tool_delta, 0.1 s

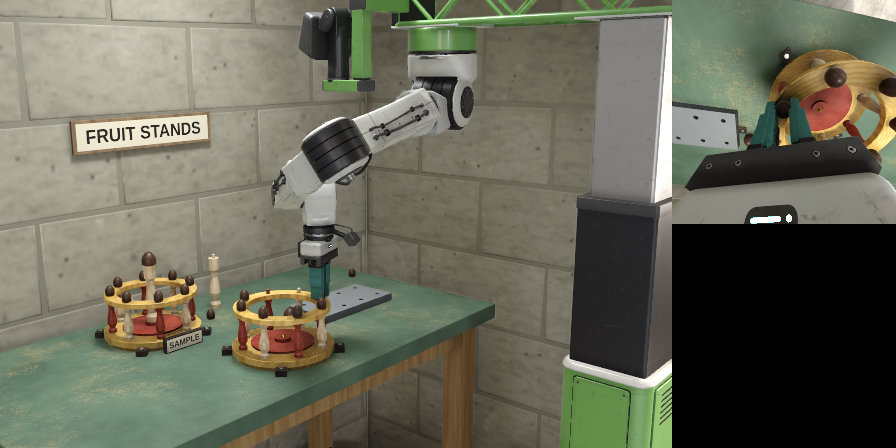R -42 500 1603, 0 100 -1, -40 -1 -92, 19. Base. Camera 625, 0 21 98, 100 1 0

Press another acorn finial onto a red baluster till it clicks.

R500499500500500500516 B500500500
